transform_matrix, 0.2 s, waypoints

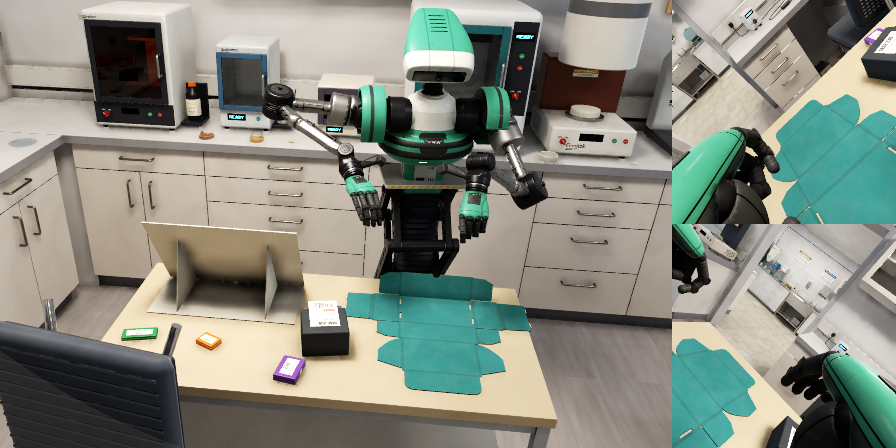R 452 -243 1091, 40 13 -91, 88 22 42, 82, tips 15 -2 125, 21 95 126, 4 95 125, -12 96 122, -27 95 107. L 521 6 1065, 7 -3 -100, -94 33 -8, 28, tips 16 -17 107, 16 -77 107, 6 -44 75, -10 -40 66, -21 -39 59. Base. Camera 1922 -457 1818, -89 7 -45, 6 100 3
right matrix: -0.250 0.880 0.403 0.452 0.968 0.217 0.126 -0.243 0.024 0.422 -0.906 1.091; gripper: 0.082; thumb: 0.015 -0.002 0.125; index: 0.021 0.095 0.126; middle: 0.004 0.095 0.125; ring: -0.012 0.096 0.122; little: -0.027 0.095 0.107
left matrix: -0.328 -0.942 0.074 0.521 -0.945 0.326 -0.028 0.006 0.002 -0.079 -0.997 1.065; gripper: 0.028; thumb: 0.016 -0.017 0.107; index: 0.016 -0.077 0.107; middle: 0.006 -0.044 0.075; ring: -0.010 -0.040 0.066; little: -0.021 -0.039 0.059
base: 0.000 0.000 0.000

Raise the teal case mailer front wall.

right matrix: -0.180 0.888 0.422 0.456 0.984 0.160 0.083 -0.245 0.006 0.430 -0.903 1.061; middle: 0.004 0.094 0.125; ring: -0.013 0.095 0.122; little: -0.027 0.097 0.107
left matrix: -0.328 -0.942 0.074 0.522 -0.945 0.326 -0.028 0.006 0.002 -0.079 -0.997 1.066; index: 0.015 -0.076 0.107
